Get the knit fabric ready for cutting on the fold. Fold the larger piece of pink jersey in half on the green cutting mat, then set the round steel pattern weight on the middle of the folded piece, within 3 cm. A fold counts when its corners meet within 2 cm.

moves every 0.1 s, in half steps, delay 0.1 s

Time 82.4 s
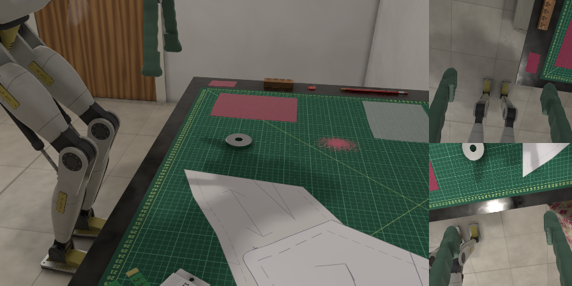C529 R474559432500600500483500401124e417437413 L514544552500600500484500401124e490449618

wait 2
R500500497
R497498494
R496496490499500499500
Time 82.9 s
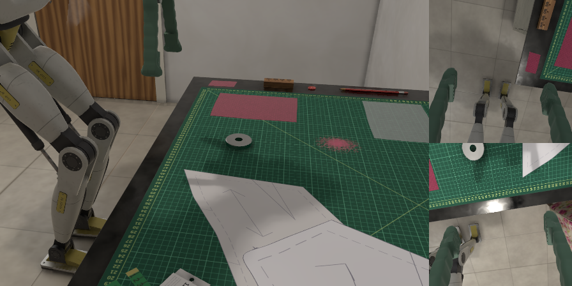C529 R474559432500600500483500401124e417437413 L514544552500600500484500401124e490449618

R495496486
R495494483499500499500
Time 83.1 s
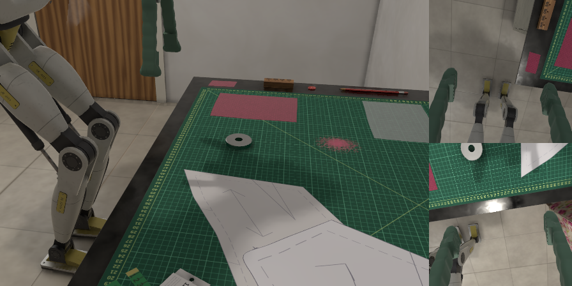C529 R474558431500600500483500401124e416437413 L514544552500600500484500401124e490449618

R494492478497500497500
R491492475497500497500
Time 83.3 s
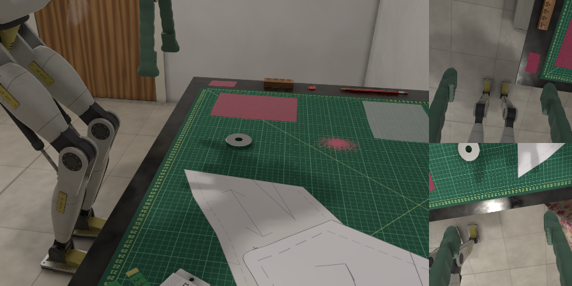C529 R473558430501600500483500401124e415437412 L514544552500600500484500401124e490449618

R488492475497500497500
R487492471497500497500
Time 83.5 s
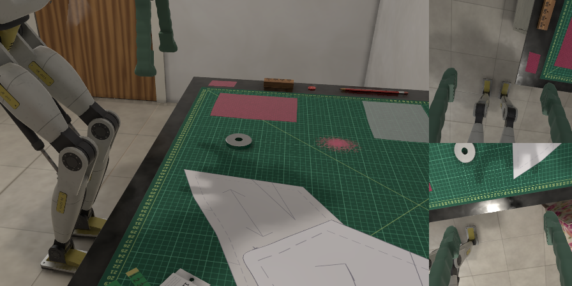C529 R472557427502600498483499401124e412436411 L514544552500600500484500401124e490449618

R485492468497500497500
R483492467497500497500
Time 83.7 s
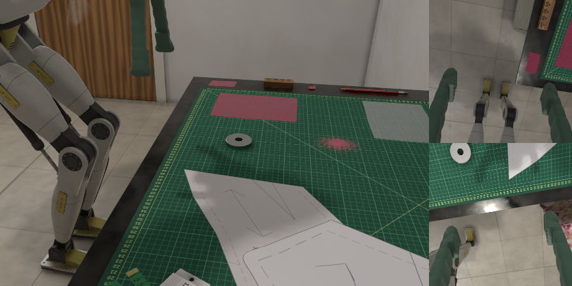C529 R471556424504600497483498401124e409436409 L514544552500600500484500401124e490449618

R483492467497500497500
R480494466497500497500
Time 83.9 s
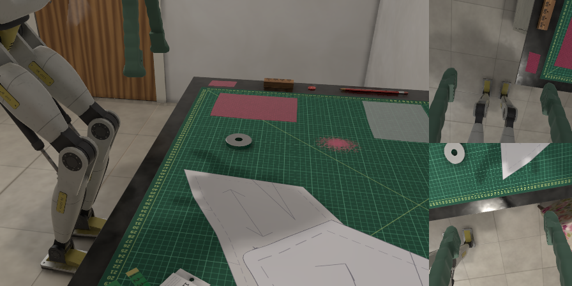C529 R470555421505600497483498401124e405437408 L514544552500600500484500401124e490449618

R480494466497500497500
R476496465497500497500
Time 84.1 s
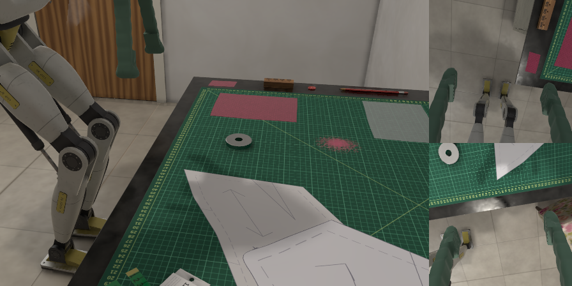C529 R467554416506600496484497401124e401437406 L514544552500600500484500401124e490449618

R473496468499498496500
R473500470499498496500e455510486
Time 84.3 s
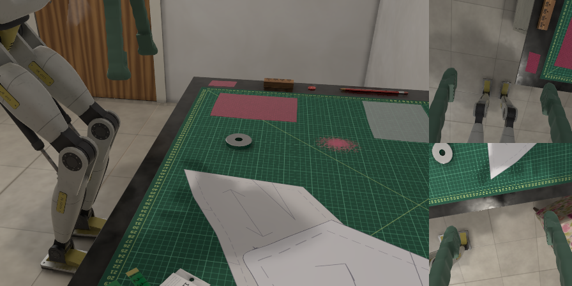C529 R465554412507600495483496401124e396439404 L514544552500600500484500401124e490449618

R473504473497498497500
R473506476497496497500
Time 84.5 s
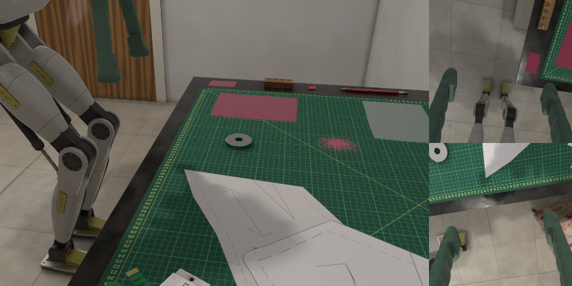C529 R462554409510599495484497401124e391440402 L514544552500600500484500401124e490449618

R473508479499496496500
R474510483500494497500
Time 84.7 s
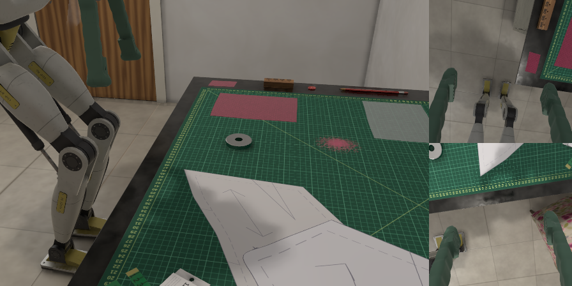C529 R459554406511599494486496401124e386442401 L514544552500600500484500401124e490449618

R474514489500494497500
R475518493502492496500
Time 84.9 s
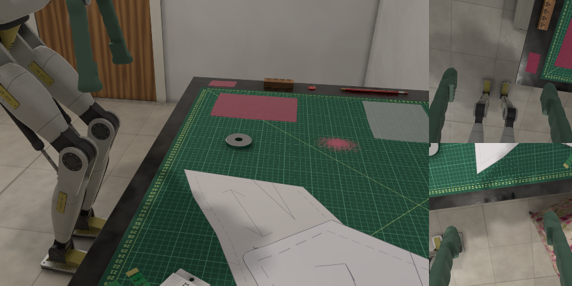C529 R456555404513599495488497401124e381445399 L514544552500600500484500401124e490449618

R479522500503492497500e460546485
R480526505503492497500
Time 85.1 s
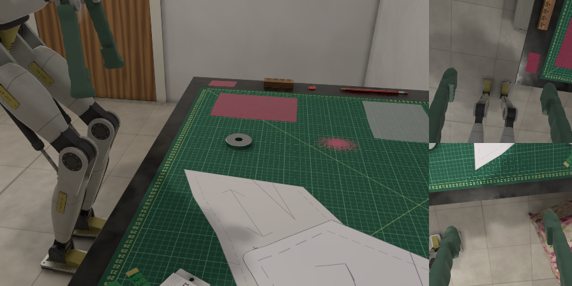C529 R453557404514599496491497400124e376450398 L514544552500600500484500401124e490449618

R481530509506492497500
R488532514506492497500e476552492
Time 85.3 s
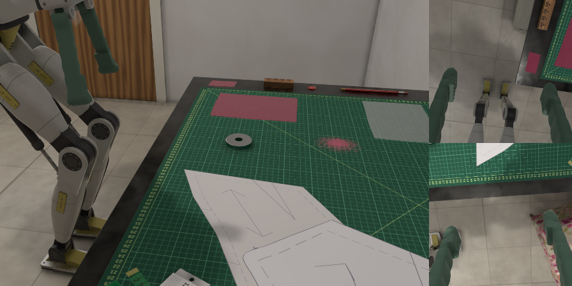C529 R451560404516599498494499400124e372455396 L514544552500600500484500401124e490449618

R491536517509494498500e481556493
R493542522511494498500e485560495
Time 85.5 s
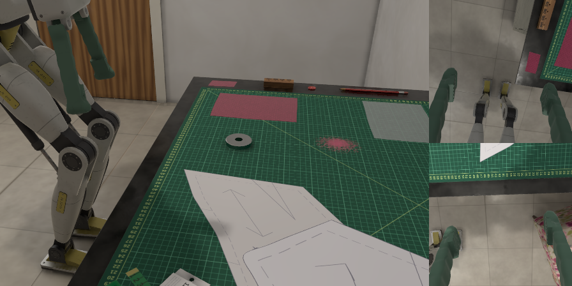C529 R450563405517599500496501400124e369461395 L514544552500600500484500401124e490449618

R499542528511494498500e489562497
R501544534511494498500e494560497
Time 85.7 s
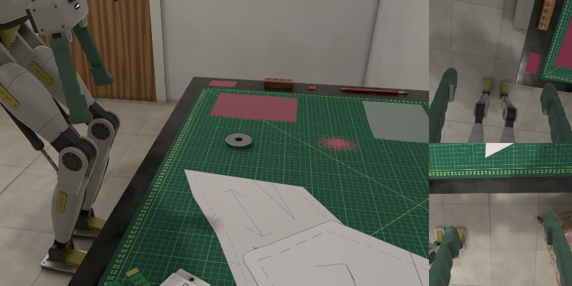C529 R449568408518598506500506400124e367467394 L514544552500600500484500401124e490449618

R505546541513494499500e499566501
R509544546513492499500e507564502 Le500504500
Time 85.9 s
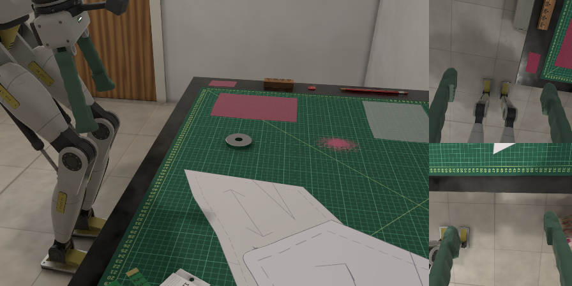C529 R449573412518598510502510401124e366474394 L514544552500600500484500401124e490449618

R516544553514490498500e514564504
R525542561513486496500e521566505
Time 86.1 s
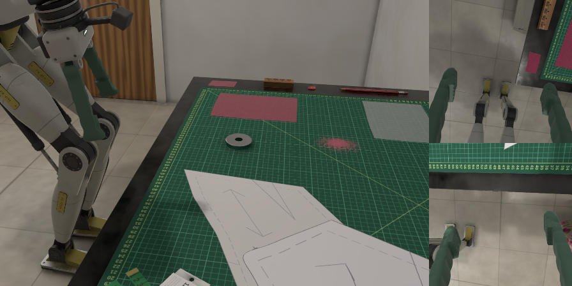C529 R449578416518597516504515401124e367481394 L513545552500600500484500401124e490450618

R522544569513484499500e528566507
R526534568511484498500e534554507
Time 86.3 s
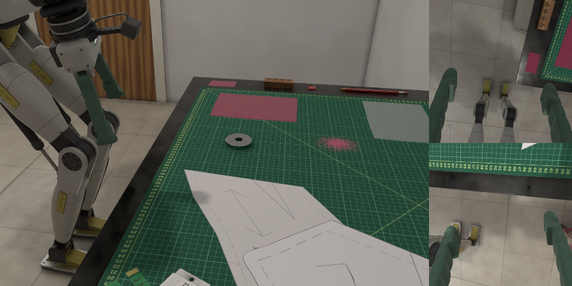C529 R452583423518596522510520403124e369489395 L514544552500600500484500401124e490449618

R532530571510482496500e538548509
R533528575510480496500e543548512
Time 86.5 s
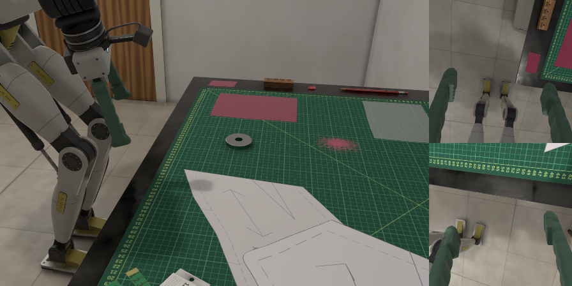C529 R455587431517595527516524404124e373495396 L514544552500600500484500401124e490449618

R534522577510478496500e549548515
R536520578507476496500e554540515
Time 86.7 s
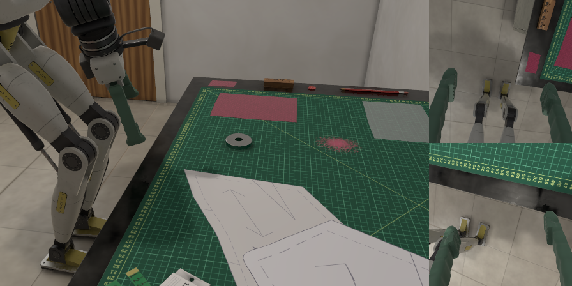C529 R459590439516593532524528407124e378500397 L514544552500600500484500401124e490449618

R536516578506476495500e559532517
R537510577506474495500e560528519
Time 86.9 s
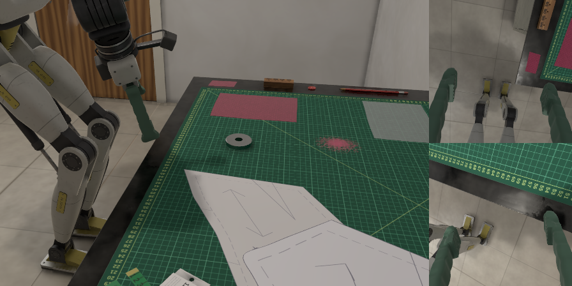C529 R462592448514592536533530410124e384505399 L514544552500600500484500401124e490449618

R536506575504474496500e564524520
R535504574502474496500e568518522
